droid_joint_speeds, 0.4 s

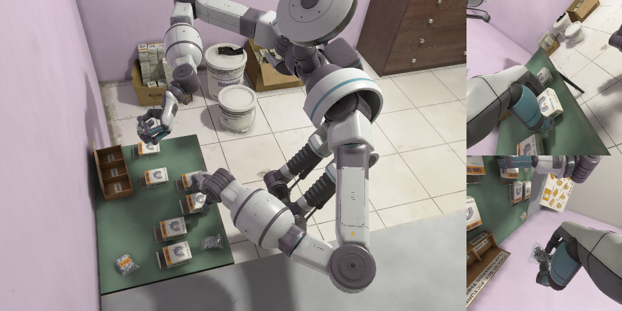R joints 123 53 -102 133 13 -41 0, 706 -33 1066, 95 0 -32, -2 100 -8, 13, tips 25 35 133, 26 82 135, 8 54 91. L joints 75 65 -61 130 79 -53 -40, 541 149 849, 26 -1 -97, 3 100 0, 62, tips 21 -17 153, 30 -99 154, 6 -100 154. Torso joints 416. Base. Camera 727 979 2036, -23 -63 -74, -95 31 3

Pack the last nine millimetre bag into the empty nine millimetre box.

[0.00, 0.00, 0.00, 0.00, 0.00, 0.00, 0.00, 0.89, 0.000, 0.000, 0.000, 0.000, 0.000, 0.000, 0.000, 0.000, 0.000, -0.04, -0.03, 0.09, 0.21, -0.71, 0.19, 0.22, 0.60, 0.000, 0.000, 0.000, 0.000, 0.000, 0.000, 0.000, 0.000, 0.000, 0.000, 0.000, 0.000, 0.000]
